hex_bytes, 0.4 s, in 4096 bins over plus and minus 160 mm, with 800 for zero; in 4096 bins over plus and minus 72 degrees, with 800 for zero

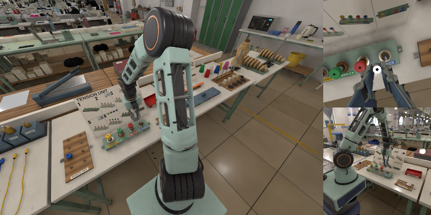R -171 590 483, -1 100 0, 83 1 55, 18. Base. Camera 726, 0 71 70, 100 0 0

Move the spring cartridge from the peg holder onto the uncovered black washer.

81191E8AD800800800E38800800800
